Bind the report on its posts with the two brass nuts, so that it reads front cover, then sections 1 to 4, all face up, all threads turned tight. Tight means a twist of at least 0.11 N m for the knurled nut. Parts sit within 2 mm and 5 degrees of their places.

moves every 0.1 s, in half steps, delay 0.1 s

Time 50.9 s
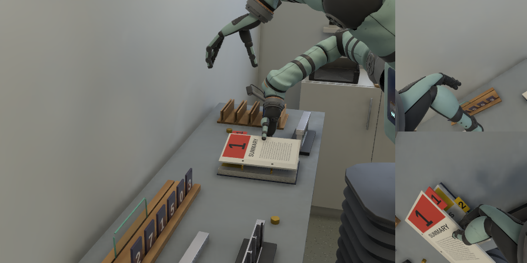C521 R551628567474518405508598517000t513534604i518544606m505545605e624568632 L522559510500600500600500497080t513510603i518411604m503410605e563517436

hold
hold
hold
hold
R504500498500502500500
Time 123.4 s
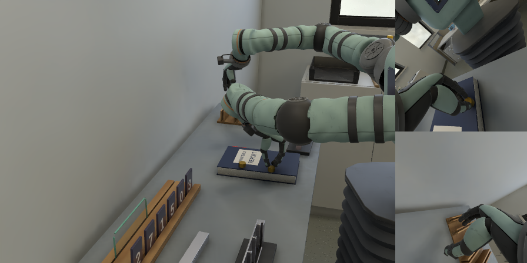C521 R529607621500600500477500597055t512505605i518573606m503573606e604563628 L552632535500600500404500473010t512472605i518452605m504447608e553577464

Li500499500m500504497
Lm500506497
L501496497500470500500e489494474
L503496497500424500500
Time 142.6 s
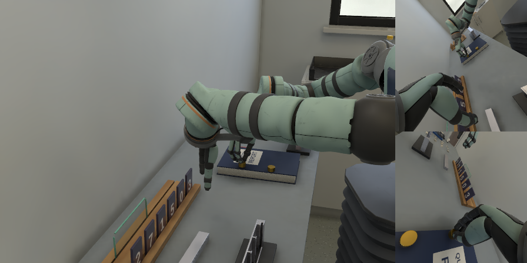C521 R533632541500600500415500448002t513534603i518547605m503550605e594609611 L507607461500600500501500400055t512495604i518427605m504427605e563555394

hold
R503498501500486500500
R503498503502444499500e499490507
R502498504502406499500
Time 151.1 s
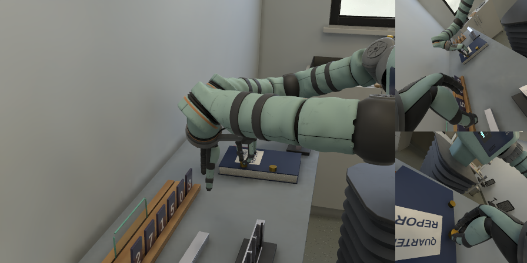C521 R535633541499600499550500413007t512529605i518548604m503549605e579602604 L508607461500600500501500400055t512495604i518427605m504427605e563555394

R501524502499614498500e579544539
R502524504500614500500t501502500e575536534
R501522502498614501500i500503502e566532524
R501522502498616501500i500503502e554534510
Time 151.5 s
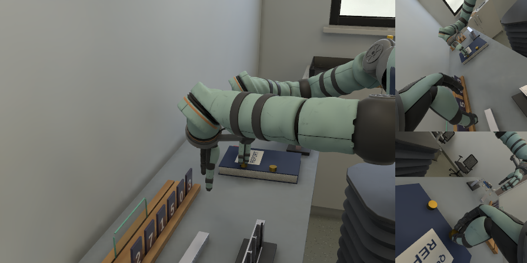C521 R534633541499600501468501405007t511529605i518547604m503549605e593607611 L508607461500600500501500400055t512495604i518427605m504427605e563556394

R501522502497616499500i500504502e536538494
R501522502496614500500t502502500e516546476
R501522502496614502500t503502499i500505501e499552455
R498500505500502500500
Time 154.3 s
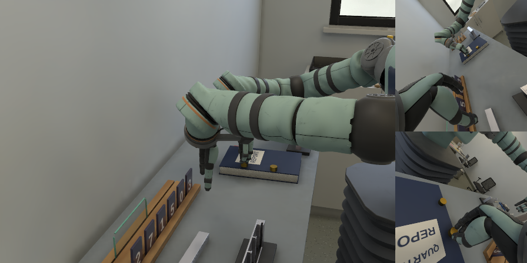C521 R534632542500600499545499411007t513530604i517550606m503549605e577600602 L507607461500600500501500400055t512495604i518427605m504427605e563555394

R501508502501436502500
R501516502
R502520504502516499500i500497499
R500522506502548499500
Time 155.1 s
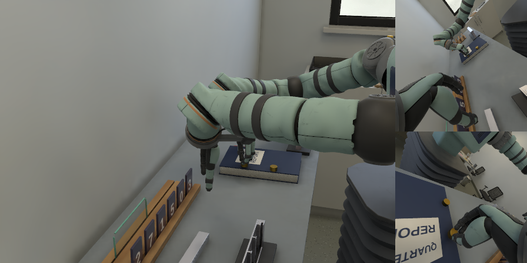C521 R534632541500600499526499404007t512529604i518547604m503549605e584604606 L508607461500600500501500400055t512495604i518427605m504427605e563555394

R502522504502598499500t502501500i500501501e565534527
R502522504500596500500e559530521
R502522504500596500500t502502500i500503501e551528513
R502522504500598500500e538530502
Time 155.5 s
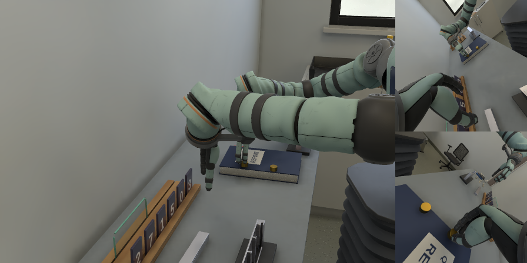C521 R534632541500600500455500411007t512528604i518546604m503549605e594608611 L508607461500600500501500400055t512495604i518427605m504427605e563555394

R503522501498598501500t503503500i500504502e526534489
R503522501497598499500e512540476
R497500503500502500500i501504502
R499500503500502500500i501506502
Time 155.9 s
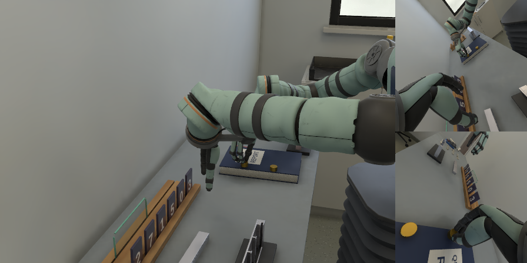C521 R534632542500600501424501435007t512528605i517546605m503549605e595609611 L508607461500600500501500400055t512495604i518427605m504427605e563556394

R501502502t502503500
L504496500
Rt501502499i500506501
Rt500502499i500506501
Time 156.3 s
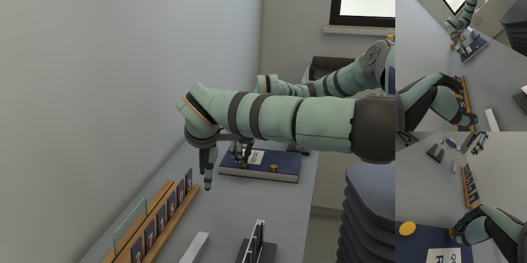C521 R534632542500600502424501435006t514530605i518548605m503549605e595609611 L508607461500600500501500400055t512495604i518427605m504427605e563555394

R503500497t500501499
R505500496496502502500
hold
Ri500498500
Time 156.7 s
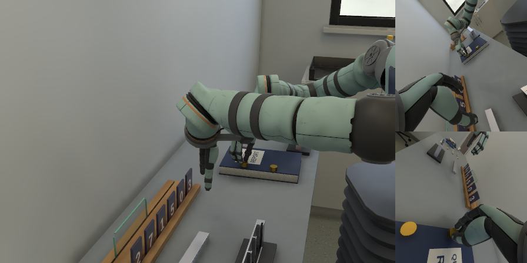C521 R534632542500600501423500436009t513529604i518553606m503549605e596609611 L507607461500600500501500400055t512495604i518427605m504427605e563555394

R504498500i500496499
hold
R504498500497498499500
R505498502497466499500
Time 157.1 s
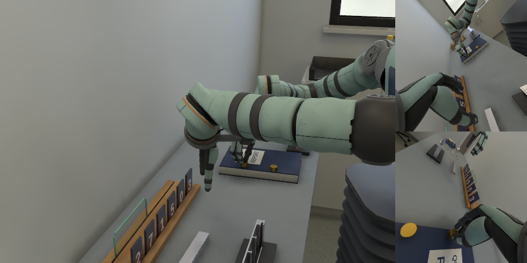C521 R534632541500600501424500435007t512529604i518550605m503549605e596609612 L508607461500600500501500400055t512495604i518427605m504427605e563555394

R505498502498424501500e490488502
R505498502500404500500
R503500501500400500500t500499501i500499500e458486483
R503500501500400500500t499498501
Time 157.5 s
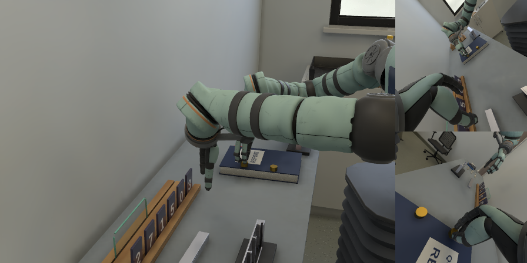C521 R535632542500600500471500404006t514531604i518550606m503550606e591605611 L508607461500600500501500400055t512495604i518427605m504427605e563555394

R503500501500400500500i500498500
R501502502500400500500
R502504504501402502500t499498500e436478451
R502512504501434502500
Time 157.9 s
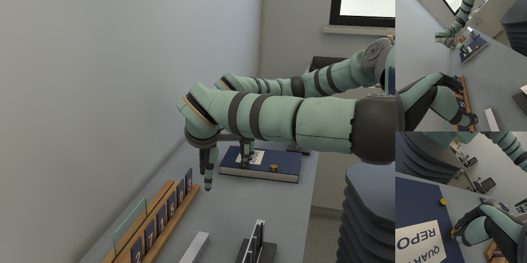C521 R535632542500600499546499411006t513531605i518549606m503550606e577600603 L508607461500600500501500400055t512495604i518427605m504427605e563555394

R501520502
R502524504502516499500t499498500
R500526504502548499500
R500526504502576499500
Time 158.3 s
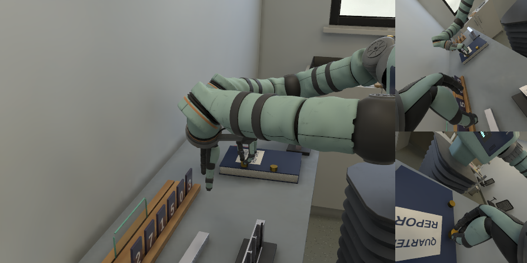C521 R535632541499600499553499416006t512529604i518547605m503549605e579601603 L508606461500600500501500400055t512495604i518427605m504427605e563555394

R500526504502598499500t500499501i499502500e568544532
R500526504502606499500e573544530
R500526504500608500500e569536525
R500526504500608500500t501499501i500502501e562532518
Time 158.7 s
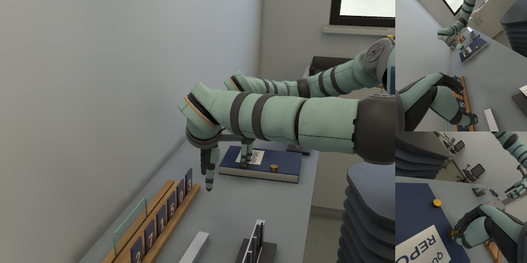C521 R535633541499600500484500401006t512529604i517548604m503549605e592606610 L508607461500600500501500400055t512495604i518427605m504427605e563555394

R499526503497608499500i500502501e548534506
R499526503497608499500t502499501i500502501e533540491
R499526503498608501500e517546473
R497500503500500500500 L497500503
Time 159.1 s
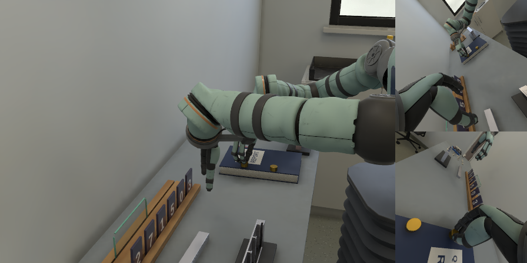C521 R535633541500600501426500433006t512530604i517548605m503549605e596610611 L508607460500600500501500400055t512495604i518427605m504427605e563556394

R498500505500502500500i501503501
Rt501498501i501503501
hold
Ri500501501
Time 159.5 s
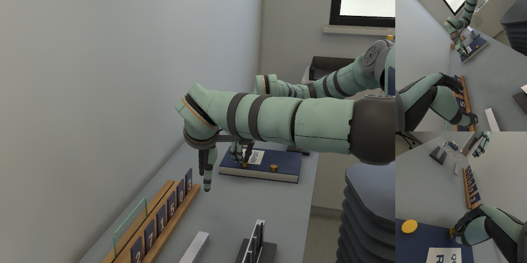C521 R534632542501600501426501433007t515530605i518551606m503549605e596609612 L507607461500600500501500400055t512495604i518427605m504427605e563555394

Rt499498501i500500501
R504500498i500499500 L501498502
R506500498496500502500t499497501i500498500
Ri500498499
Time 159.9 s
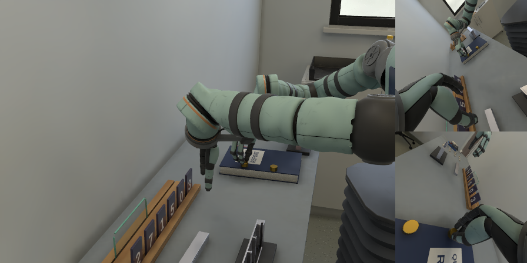C521 R534632542500600501426501433007t513530605i518551606m503549605e596609612 L508607461500600500501500400055t512495604i518427605m504427605e563555394

R504500500
Rt500498500
hold
Rt501498500
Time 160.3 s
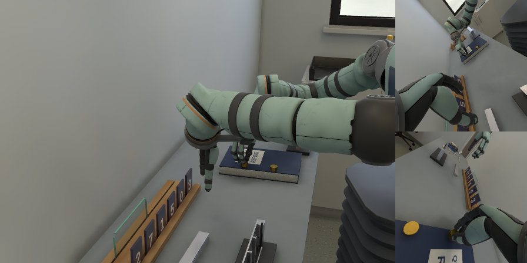C521 R535632541500600500426500433007t512529605i518549605m503549605e597609612 L508607461500600500501500400055t512495604i518427605m504427605e563555394

R505500502500470500500
R506500504500424500500e485488500
R502500504500400500500
R501500502500396500500e452484479
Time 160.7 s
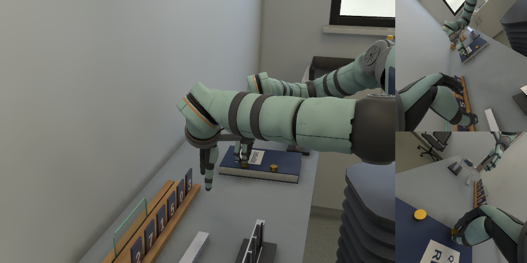C521 R535632542500600500466500406009t513528605i518550606m503550606e593606612 L508607461500600500501500400055t512495604i518427605m504427605e563555394

R503500501500394500500i499499500
R503500501500394500500i499498500
R501500502500394500500t500501499
R501502502501396502500i500498499e433474448
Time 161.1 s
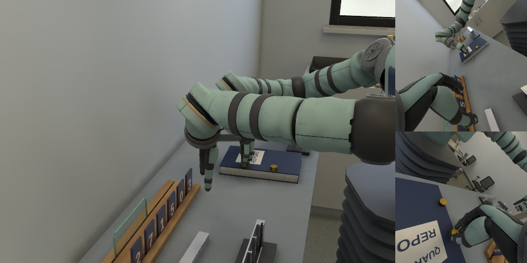C521 R535632542500600499545499411010t513527605i517550606m503550606e579601604 L508607461500600500501500400055t512495604i518427605m504427605e563555394

R501510502503428501500
R501518502503472501500t500501500
R502522504503512501500t500502500
R502522504502546499500
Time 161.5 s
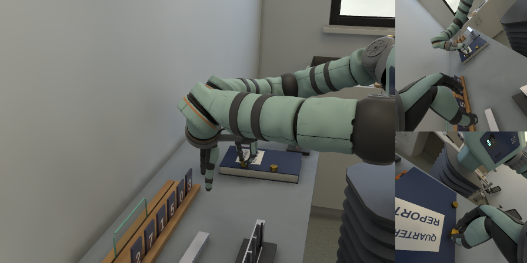C521 R535633542499600499567500426009t513528604i517549605m503549605e575599600 L508607461500600500501500400055t512495604i518427605m504427605e563555394

R502524504502576499500
R502524504502600499500t501503500e571548535
R502524504500610500500t502504500i501500501e577548535
R500522504500614500500e576540531
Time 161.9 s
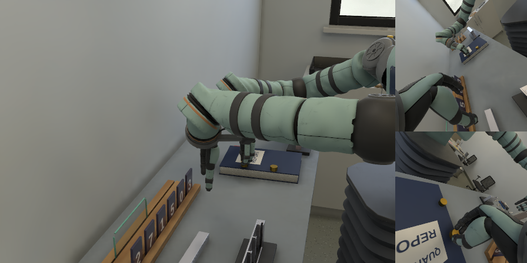C521 R535633541499600500505500400009t511528604i518549605m503550605e587605608 L508607461500600500501500400055t512495604i518427605m504427605e563555394

R499522503497614499500e568534524
R501522502497614499500t504504500e557534511
R500510500498614501500t503507499i499496499e538534497
R501496502500502500500
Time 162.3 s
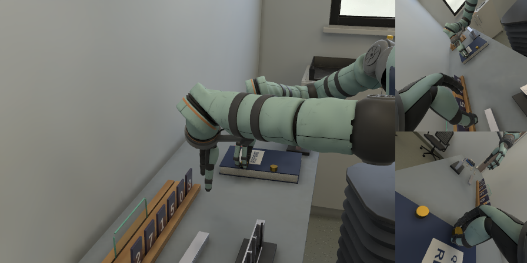C521 R535635542501600501449501414013t512525606i519551606m503551606e596609611 L508607461500600500501500400055t512495604i518427605m504427605e563555394

Rt503509498i499496499m501497499
R503498501t502509498i498494498
Rt501510498
Rt501510497i499492497m500496498
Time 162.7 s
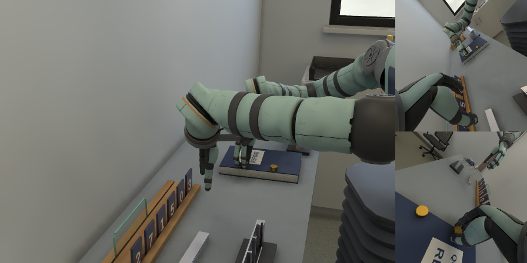C521 R535635542501600501449501414013t514526606i518553606m504551606e596609611 L508607461500600500501500400055t512495604i518427605m504427605e563555394

L503498501
R503488501498500501500t500511496i499491497m500495498
R503476501
R503478501498500501500t500512496i499490497
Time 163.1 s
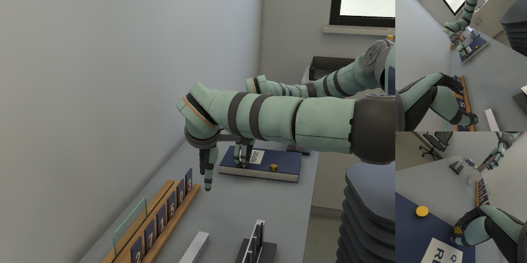C521 R535633542500600500449501414013t513526605i517552606m504550606e596608612 L508607461500600500501500400055t512495604i518427605m504427605e563555394

R502486499t500513496i499490497m500495498
Rt500514496i500489497
Rt500515495m500495498
Rt501516495i500489496
R502496499i499489496 L502496499
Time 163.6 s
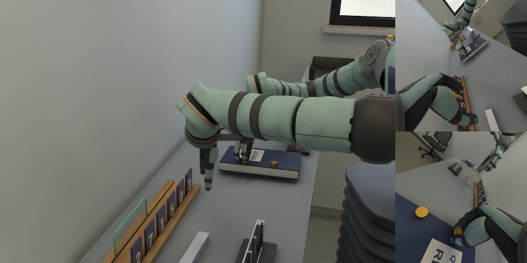C521 R535632542500600500449500414012t513526605i518551606m503550605e595607612 L508607461500600500501500400055t512495604i518427605m504427605e563555394

Rt501517495m501495498e502500495 L504490498e498514501
R502496499t501518495i499488496e505496491 L504482500e499518503
R502496499t501519494i499488495e509492490 L504478498e500508504
Re511490489 L504474498e500500506
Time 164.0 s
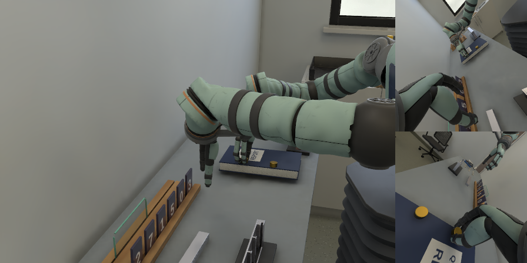C521 R535633542500600500449500414012t513526605i519551606m504550606e597607611 L508604461500600500501500400055t512495604i518427605m504427605e563557394

Rt501520493m500494498e512486488 L504470498e501494508
Ri498487495e514484486 L503466501e502490510
R502498499t501521492e514482486 L502462499e503486512
Rm500494497e514480486 L502460499e503482512
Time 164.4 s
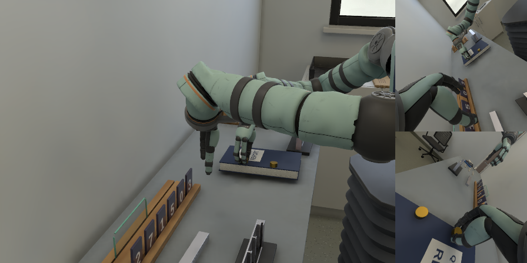C521 R535633542500600500449500414012t513526605i517551606m503550606e600603608 L508596461500600500501500400055t512495604i518427605m504427605e564554395

Rt501522492i499486495e514478486 L502460499e503480512
Rt501522492e513478484 L502458499e503478512
Rt501523492e513478484 L504458498e503476512
Rt502523491i500485494m501493496e513476484 L504460500e503476512
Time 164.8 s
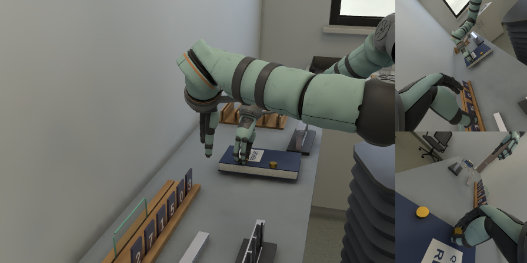C521 R535633542500600500449500414012t512526605i517551606m503550606e604598605 L508587461500600500501500400055t512495604i518427605m504427605e565548397

R504494498t502524491i500484494e513474484 L503460501e503476512
Re511474485 L502464499e501476513
Rt502525490i499483493e508474484 L502466499e503476512
R502494499m502492497e507478486 L502470499e502482510
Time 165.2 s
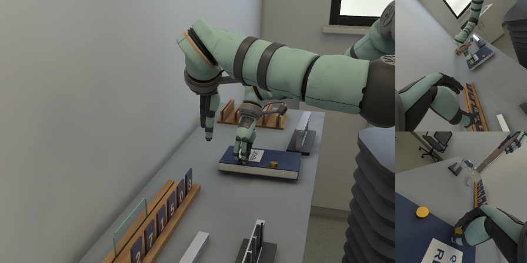C521 R535633542500600500449500414011t512527605i517551606m503550605e606593602 L508579461500600500501500400055t512495604i518427605m504427605e566543399

Re506482489 L502474499e499486509
Rt503526489i500482493e503486492 L504480498e499492509
R502492499m500491496 L503484501e500494506
Rt503527489 L502488499e499502507
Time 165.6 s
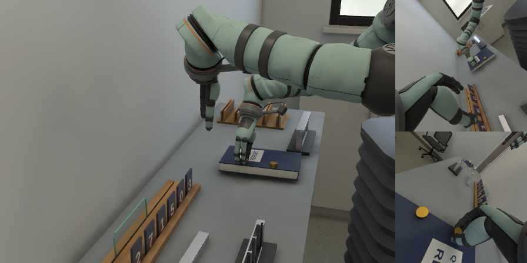C521 R535633542500600500448500414012t512527605i518551606m504551606e608589600 L508575461500600500501500400055t512495604i518427605m504427605e567540400

Rt503527488i499481492m500490495 L504494498e498508505
Ri498481492
Rt503528488
Rt504527488m500488495
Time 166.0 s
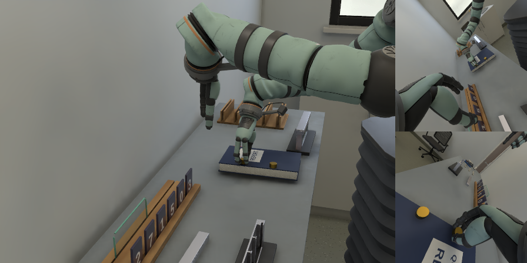C521 R535633542500600500448500414010t510527605i518548605m504553606e608589600 L508575461500600500501500400055t512495604i518427605m504427605e567541401

hold
Rt502510496i501498500m500494498
R503498501t502496501i502505502m500504502
R503502501t501493502i502507502m499505502
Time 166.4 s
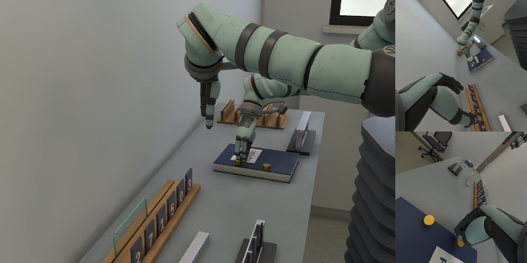C521 R535632542500600500448500414000t512536602i516544604m504544603e608589600 L508575461500600500501500400055t512495604i518427605m504427605e567541401

R503506501t500492502
R502508499i501503501
R502506499
R502504499t501499500 L502496499
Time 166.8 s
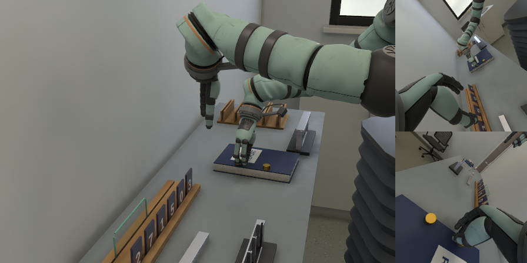C521 R535634542500600500449500414008t512529604i518550606m503548605e608590599 L508575461500600500501500400055t512495604i518427605m504427605e567541401

R502502499t501500500
Rt501501500m500501500
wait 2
Rt500496500i500504499m500505500
Rt500490500i500509499m500510500
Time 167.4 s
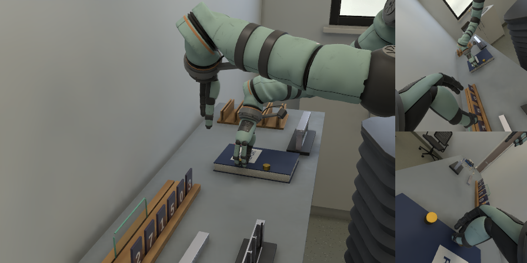C521 R535635542500600500448500414008t513529604i518550606m503549605e608590599 L508575461500600500501500400055t512495604i518427605m504427605e567541401

Ri500509500
hold
hold
hold
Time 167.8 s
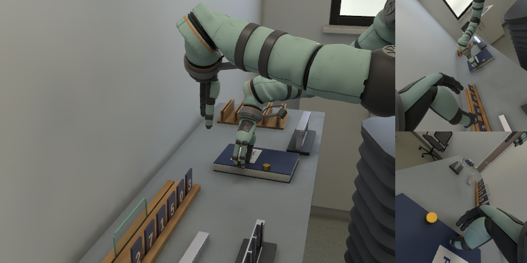C521 R535635542500600500448500414026t513520604i518559605m503559605e608590599 L508575461500600500501500400055t512495604i518427605m504427605e567541401

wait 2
R503494501
R503492501
R502490499
R502486499
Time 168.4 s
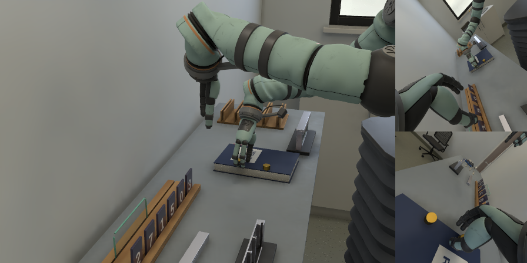C521 R535634542500600500448500414027t513520604i518559605m503559605e608590599 L508575461500600500501500400055t512495604i518427605m504427605e567541401

R502482499
R502478499
R503480501
hold
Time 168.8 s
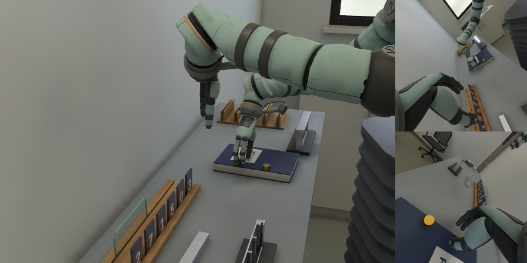C521 R535631542500600500448500414027t513520604i518559605m503559605e607588601 L508575461500600500501500400055t512495604i518427605m504427605e567541401

hold
R496494502500458500500t500501500i500498500
R493492505500414500500t500505500i500495500m500494500e437468485
R490492508500402500500t500507500i500494500m500490500e427468470
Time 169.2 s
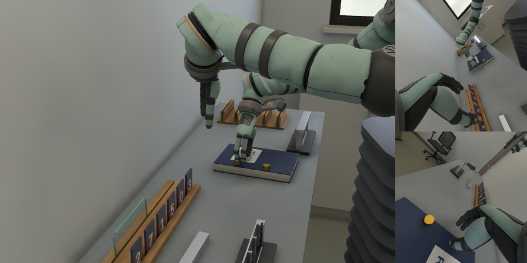C521 R534630543500600500469500405026t513520604i518558605m503559605e601585600 L508574461500600500501500400055t512495604i518427605m504427605e567541401

R490494508500400500500t500504500i500494500m500496500e422466459
R492496508500400500500t500503500i500494500m500495500
R493494505500402500500t500503500
R494494507502402499500t500504500
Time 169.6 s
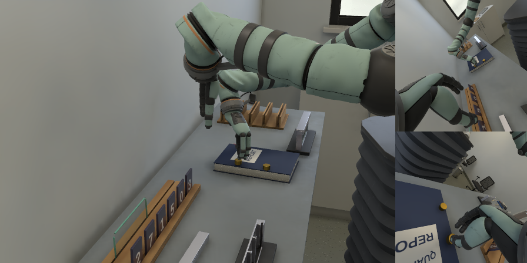C521 R532630544500600499544499410013t513526604i518551606m503551605e584577590 L507575461500600500501500400055t512495604i518427605m504427605e567541401

R494496507502402499500t500503499i499497499
R497498503503402501500t501514495i499490496m500495498
R501500502503408501500t500502500i500498500m500499500
R501500502502442499500t501510497i500494498m500497499
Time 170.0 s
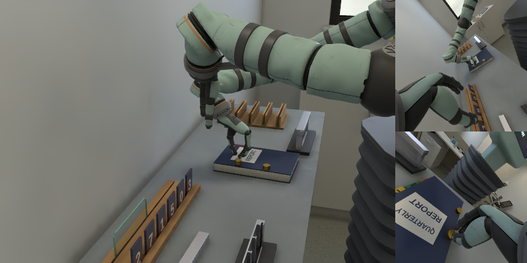C521 R531630545500600499593500464000t513534602i517544604m503547604e573570575 L507575461500600500501500400055t512495604i518427605m504427605e567541401

R503498501t501509497i500494498m501497499
Rt499495502i500505501m500502501
hold
hold
